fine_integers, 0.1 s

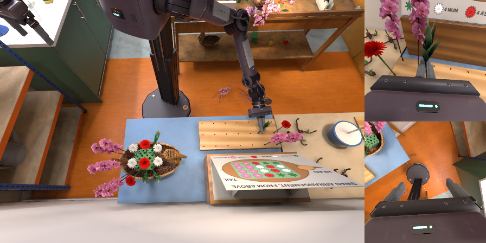R 401 -190 537, 0 -1 -100, 0 -100 1, 110. L 210 764 93, 77 50 -41, 53 -85 -3, 2. Base. Camera 659 493 960, -34 -16 -92, -39 92 -2
40093,-19029,53667,31351,-10,17,11000,21033,76406,9270,-23018,-6403,-14818,250,0,0,0

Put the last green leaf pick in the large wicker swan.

40100,-19085,53659,31362,-12,23,11000,23860,71945,9735,-22709,-6343,-15196,43,-1,7,2
